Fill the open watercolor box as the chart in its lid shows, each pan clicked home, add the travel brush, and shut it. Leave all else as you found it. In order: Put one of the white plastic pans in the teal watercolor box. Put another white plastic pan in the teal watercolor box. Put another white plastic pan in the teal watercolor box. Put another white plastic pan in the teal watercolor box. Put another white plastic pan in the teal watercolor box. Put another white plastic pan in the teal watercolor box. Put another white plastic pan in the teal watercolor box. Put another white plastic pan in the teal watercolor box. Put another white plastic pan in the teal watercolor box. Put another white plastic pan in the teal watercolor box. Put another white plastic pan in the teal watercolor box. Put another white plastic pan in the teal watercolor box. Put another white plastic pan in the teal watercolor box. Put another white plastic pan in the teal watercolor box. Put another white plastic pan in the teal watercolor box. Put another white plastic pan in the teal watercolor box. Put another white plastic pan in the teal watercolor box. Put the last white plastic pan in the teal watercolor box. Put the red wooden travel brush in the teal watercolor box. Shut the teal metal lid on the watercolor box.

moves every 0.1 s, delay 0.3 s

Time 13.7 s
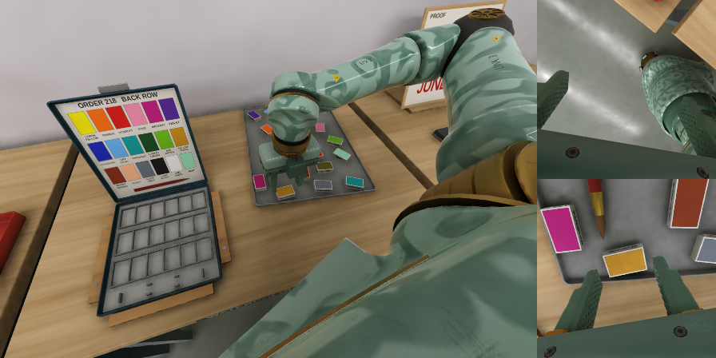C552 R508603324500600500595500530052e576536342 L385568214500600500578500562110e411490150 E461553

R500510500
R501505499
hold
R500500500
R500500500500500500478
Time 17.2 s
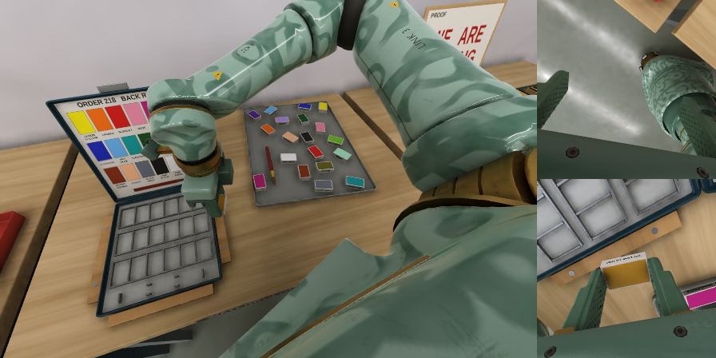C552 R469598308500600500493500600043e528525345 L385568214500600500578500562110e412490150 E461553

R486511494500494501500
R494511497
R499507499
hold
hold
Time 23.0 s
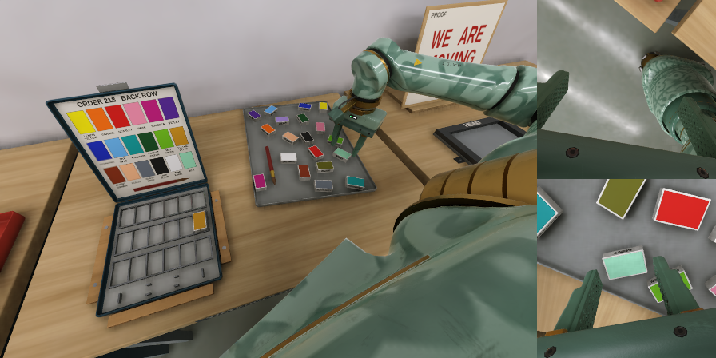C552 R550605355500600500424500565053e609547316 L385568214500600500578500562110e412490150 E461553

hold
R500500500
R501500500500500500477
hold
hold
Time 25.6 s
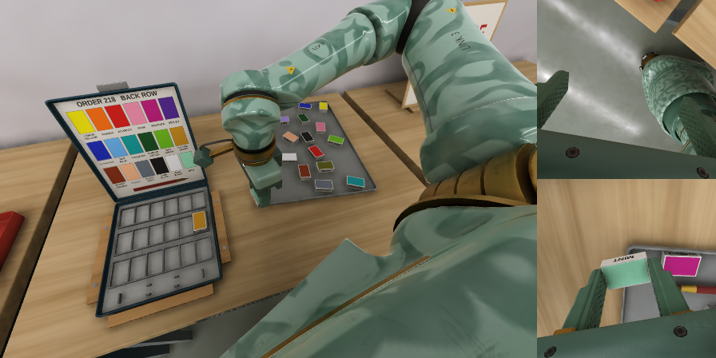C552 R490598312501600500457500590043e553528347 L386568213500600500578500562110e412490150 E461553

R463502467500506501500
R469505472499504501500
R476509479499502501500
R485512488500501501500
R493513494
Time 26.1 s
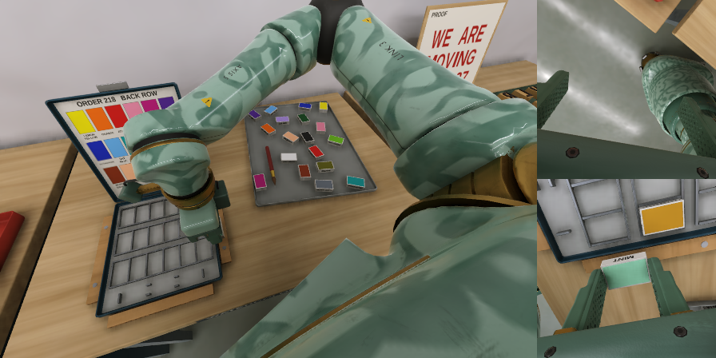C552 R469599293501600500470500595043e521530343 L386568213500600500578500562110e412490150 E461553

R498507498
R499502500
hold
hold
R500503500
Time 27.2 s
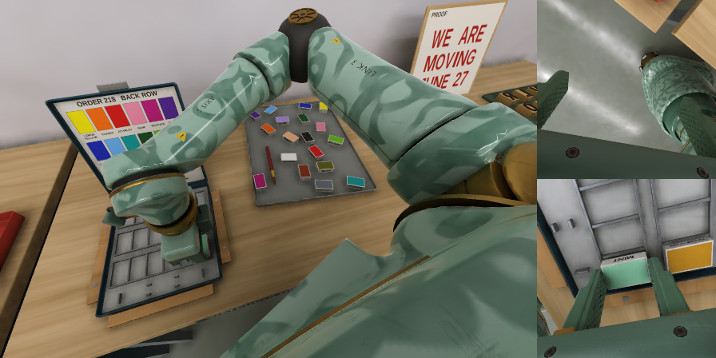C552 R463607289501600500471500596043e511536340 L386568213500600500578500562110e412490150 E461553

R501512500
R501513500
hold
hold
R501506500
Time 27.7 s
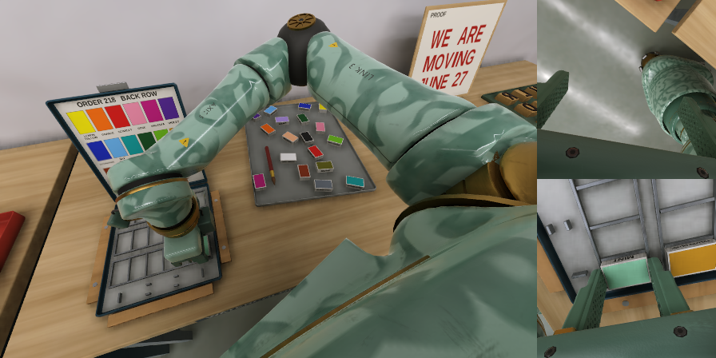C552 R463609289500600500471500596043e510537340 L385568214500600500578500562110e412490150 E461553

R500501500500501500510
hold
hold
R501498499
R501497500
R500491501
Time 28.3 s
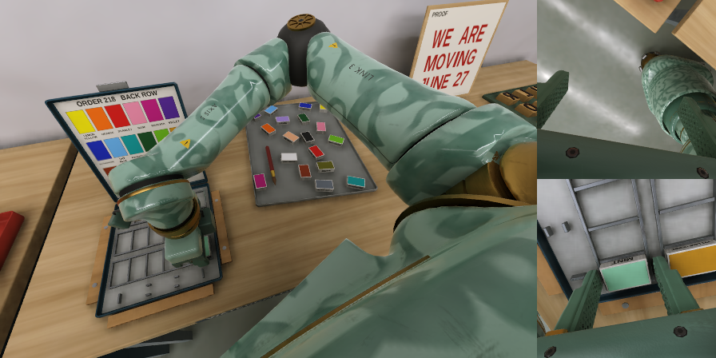C552 R463609289500600500472500596053e511537340 L386568213500600500578500562110e412490150 E461553

R501482502
R505476511499498500500
R511475523499497500500
R516483535500496500500
R520493543500494499500
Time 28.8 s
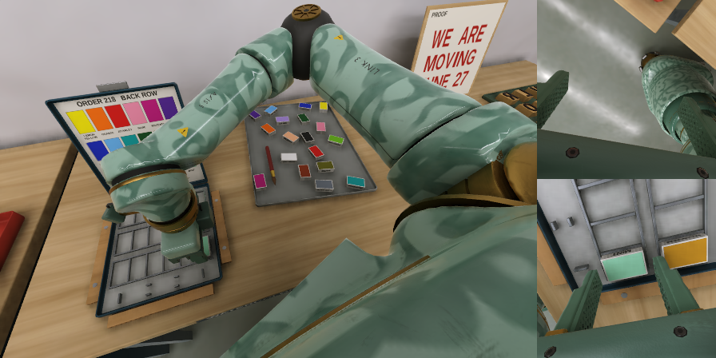C552 R463603290500600500471500596053e512535340 L386568213500600500578500562110e412490150 E461553

R521499547500492499500
R521500548500492500500
R520500547500493500500
R519500547501492500500
R517500548501492500500e530494499
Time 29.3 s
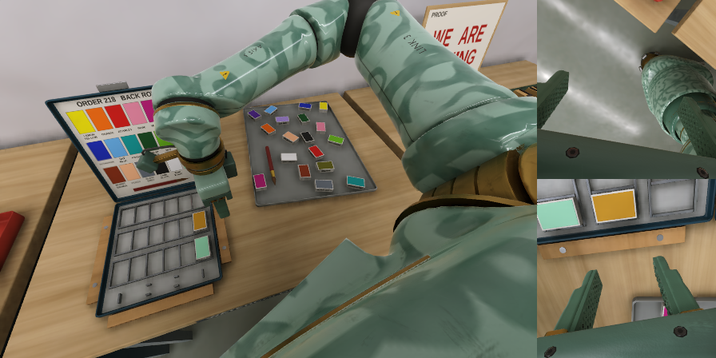C552 R473597311500600499460500592053e532528346 L386568213500600500578500562110e412490150 E461553

R515500549500493499500
R513500549500492499500
R510501550501492500500
R507500551501492500500
R505500550501493500500
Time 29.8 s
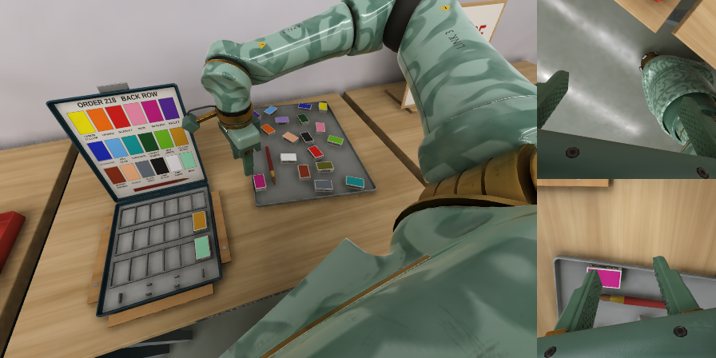C552 R482598339500600499448501585053e551527347 L385568214500600500578500562110e412490150 E461553

R502500551501494500500
R500500551501495500500
R499500552
R498500551
R497500549
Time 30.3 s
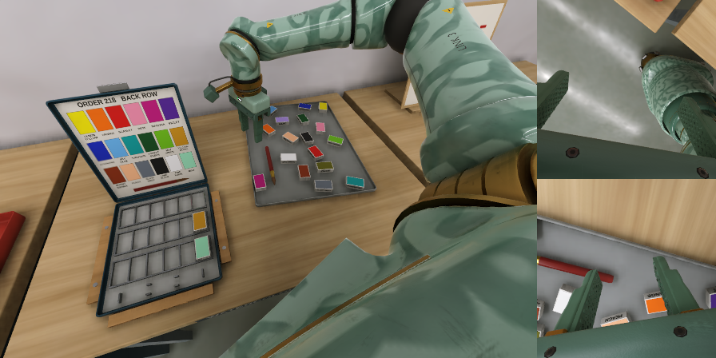C552 R486598367500600499437500577053e554528347 L385568214500600500578500562110e412490150 E461553

R497500544
R497503537
R498507529
R498510519
R498510509
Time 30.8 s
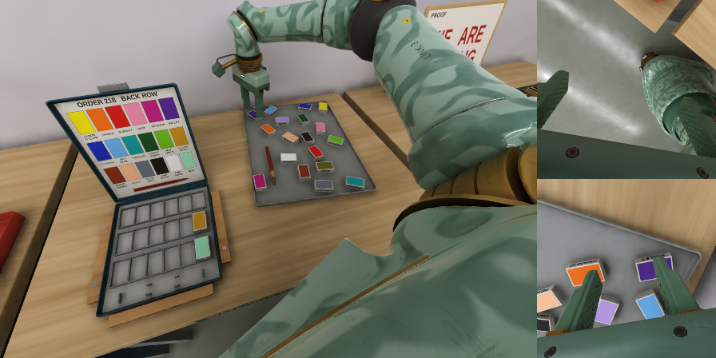C552 R485599394500600499436501577053e541531348 L385568214500600500578500562110e412490150 E461553

R498507502
hold
hold
hold
R501507501
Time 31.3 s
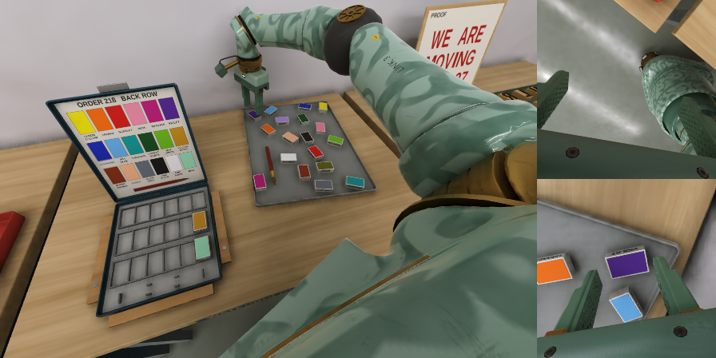C552 R485603401500600500436500577053e531536347 L385568214500600500578500562110e412490150 E461553

R502513502
R501514501
R500511500
R500505500
hold
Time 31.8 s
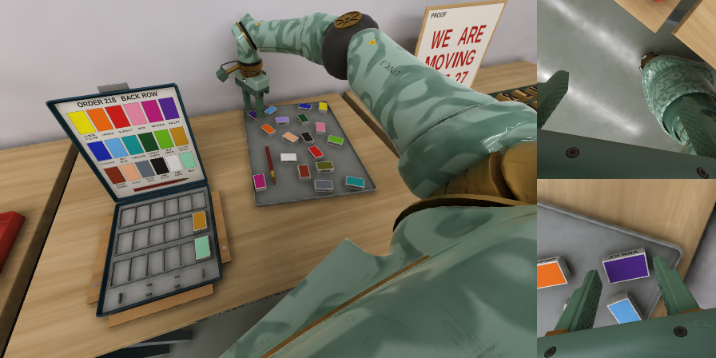C552 R485607401500600500436500577053e531538347 L385568214500600500578500562110e412490150 E461553

hold
R500500499500500500477
hold
hold
hold
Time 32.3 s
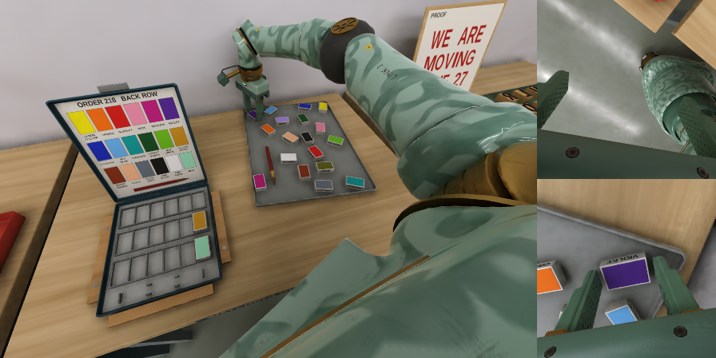C552 R485609401500600500436500577048e530540347 L385568214500600500578500562110e412490150 E461553

R501495500
R501487500
R500478493
R500473481
R501478468
R501489457
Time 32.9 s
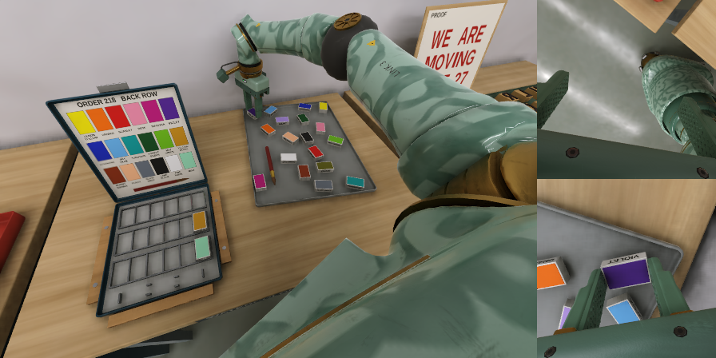C552 R485605401500600500436500577043e531539347 L385568214500600500578500562110e412490150 E461553

R500497450
R500500448
R500500448
R500500448
R499501447499503500500
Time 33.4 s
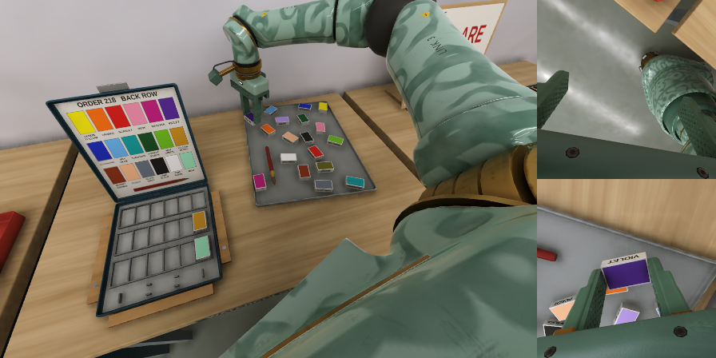C552 R485598380500600501436499576043e547529347 L385568214500600500578500562110e412490150 E461553

R499501448499506500500
R499500448499508500500
R497500448499510500500e496497500
R493501449499511499500
R487501451499511499500
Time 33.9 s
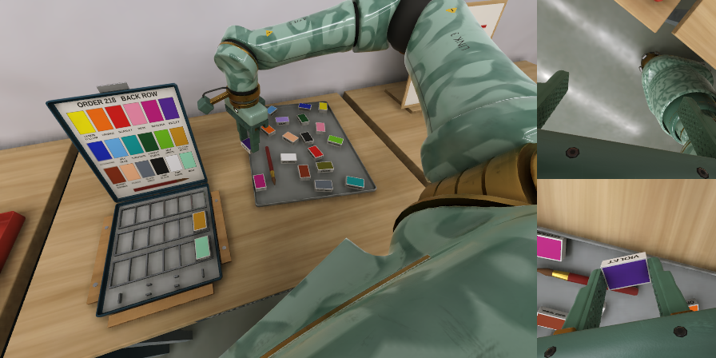C552 R484598351500600501440499580043e554528347 L385568214500600500578500562110e412490150 E461553

R478501455499511500500
R468501462499511501500
R461501473500510500500
R457501485500510500500
R459503492500508501500
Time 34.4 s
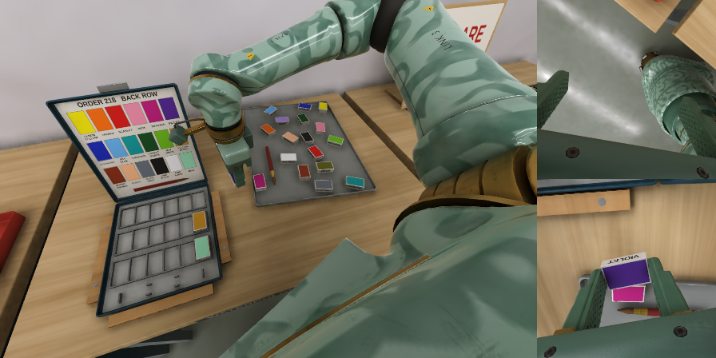C552 R476599325500600500458500591043e545527347 L385568214500600500578500562110e412490150 E461553

R466508495500505501500
R477511497
R488512499
R495509500
R499504500
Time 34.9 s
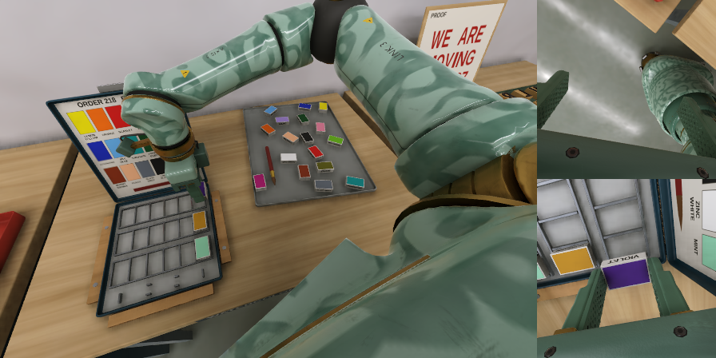C552 R456601319501600500471500596043e522530344 L385568214500600500578500562110e412490150 E461553

R500501500
hold
hold
R501503500
R501506500
R501506500
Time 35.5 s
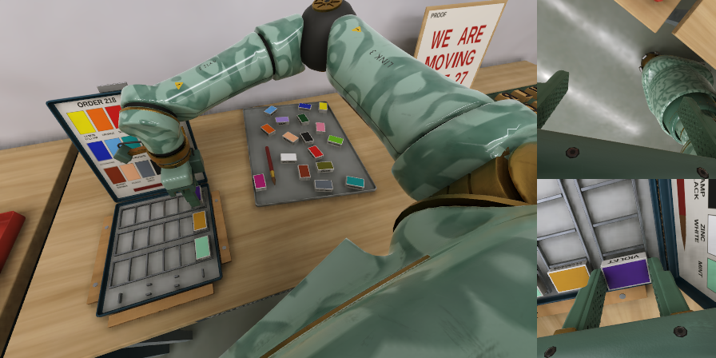C552 R454605319500600500471500596043e519533343 L385568214500600500578500562110e412490150 E461553

R500505500
R500506499
R501506499
R501510500
R501511500
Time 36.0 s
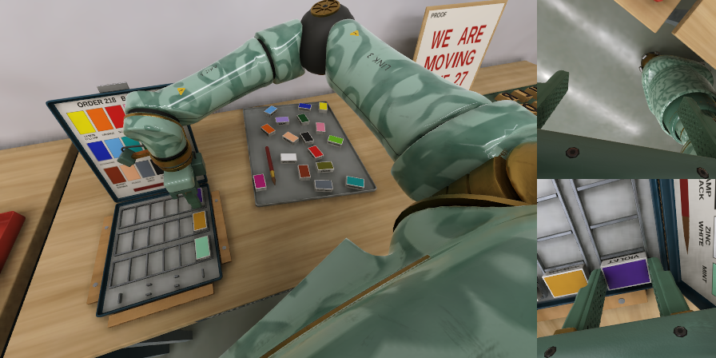C552 R454607319500600500471500596043e519534343 L385568214500600500578500562110e412490150 E461553

R501512500
hold
hold
R501506500
R500501500499500500510
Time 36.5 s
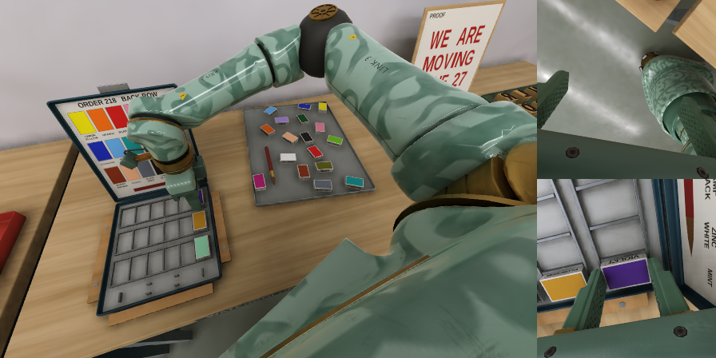C552 R454609319500600500471500596043e518536344 L385568214500600500578500562110e411490150 E461553

R500500500
hold
hold
R500497500
R500490500
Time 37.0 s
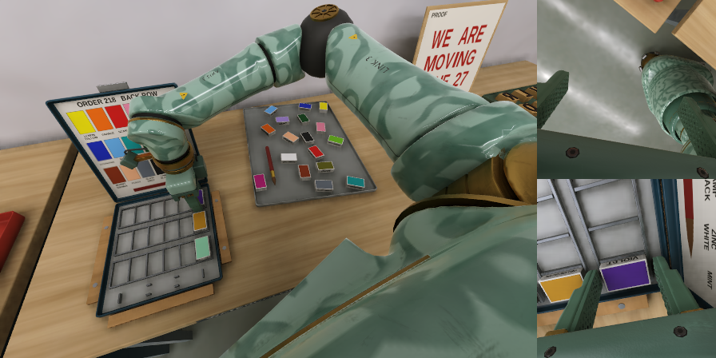C552 R454609318500600499471500596053e519535343 L385568214500600500578500562110e412490150 E461553

R503482501500499500500
R512477504500494500500
R520476509500490500500
R526483511500486500500
R527493512500483499500
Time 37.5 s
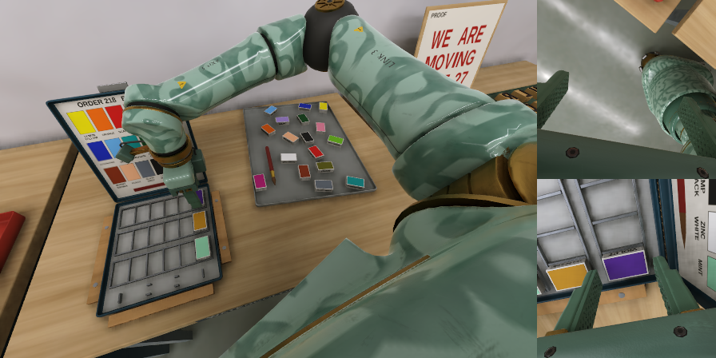C552 R455604319500600500469500595053e520533344 L385568214500600500578500562110e412490150 E461553

R527498512500482499500
R527500513500482500500
R527500513500482500500
R526500513500482499500
R526500513500482499500
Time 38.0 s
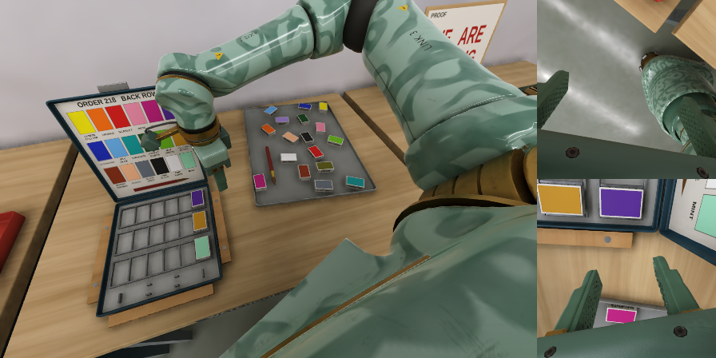C552 R469598325500600500442500582053e535527346 L385568214500600500578500562110e412490150 E461553

R526500514500482500500
R526500515500482500500
R526500515500482499500
R525500516500482499500
R524500516500482500500
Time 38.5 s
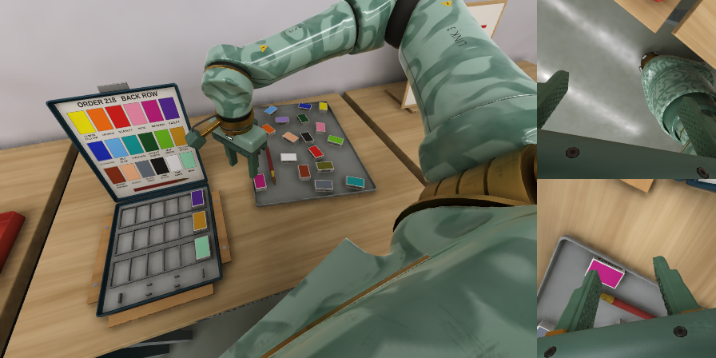C552 R484598333499600500418499557053e551526347 L385568214500600500578500562110e412490150 E461553

R524499517500482500500
R525500517500482499500
R524500517500482499500
R524500517500483500500
R525503517500486500500
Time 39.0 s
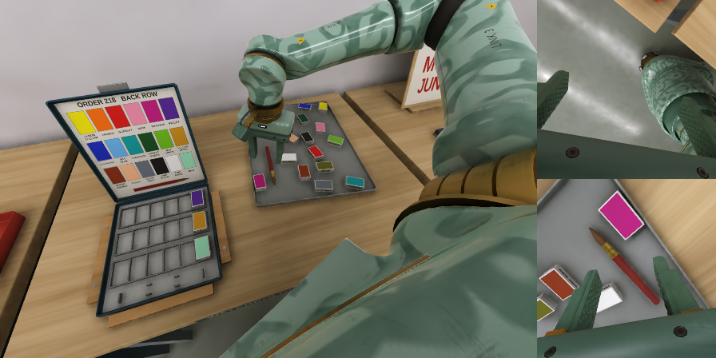C552 R496598341499600500404499529053e566526344 L385568214500600500578500562110e412490150 E461553

R524506516500490500500
R516509511500495500500
R508511505500498499500
R503507502
hold
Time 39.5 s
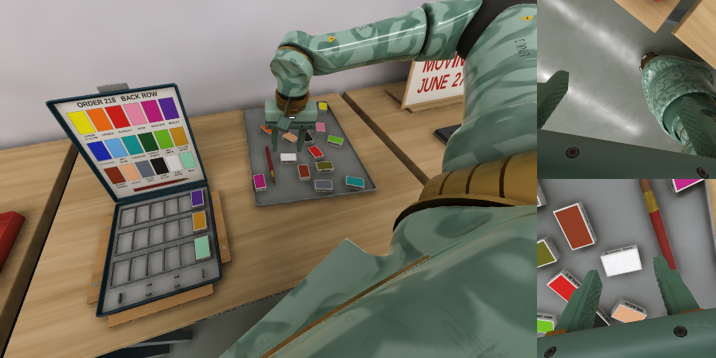C552 R510600351499600500400499500053e579529340 L385568214500600500578500562110e412490150 E461553

hold
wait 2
R499507499500501500500
R499514498
R499514498
R500510499
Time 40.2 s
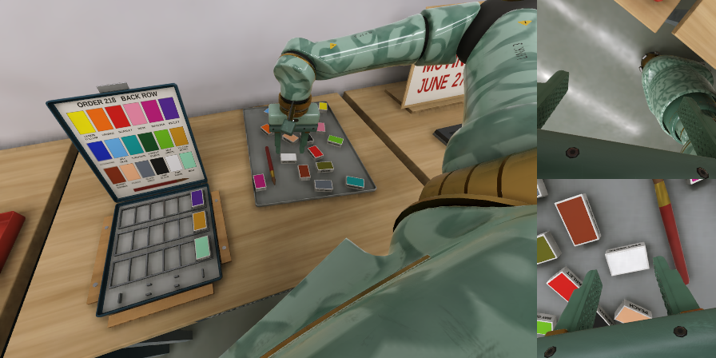C552 R512603352500600500400500499053e580530340 L385568214500600500578500562110e412490150 E461553

R501505499
hold
R500500500
R500500500500500500477
hold
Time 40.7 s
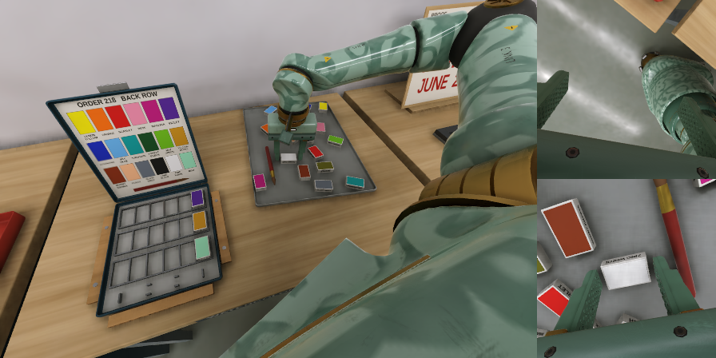C552 R511609352500600500400500500053e579532341 L385568214500600500578500562110e412490150 E461553

hold
hold
R500498500
R500490499
R498481497500501500500
R490475488500505500500
